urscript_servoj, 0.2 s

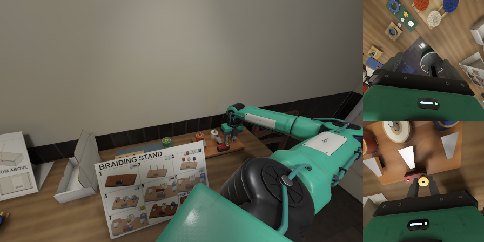R joints 104 117 -115 98 -98 78 -156, 255 -738 100, 0 0 -100, -65 -76 0, 26. L joints 113 51 -101 89 104 -97 38, 624 336 377, 0 0 -100, 0 -100 0, 110. Torso joints 734. Base. Head -53 35. Camera 106 -72 682, 49 -65 -58, -80 -60 0
servoj([1.8073, 2.0442, -2.0030, 1.7178, -1.7136, 1.3634, -2.7290]) # right
rq_move(194) # right
servoj([1.9668, 0.8833, -1.7563, 1.5515, 1.8182, -1.6985, 0.6625]) # left
rq_move(0) # left
set_torso([0.734])
set_base([0.000, 0.000, 0.0000])
set_head([-0.9270, 0.6110])

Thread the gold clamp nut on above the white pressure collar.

servoj([1.8052, 2.0406, -2.0142, 1.7137, -1.7135, 1.3490, -2.7285]) # right
rq_move(255) # right
set_base([0.000, 0.000, 0.0001])
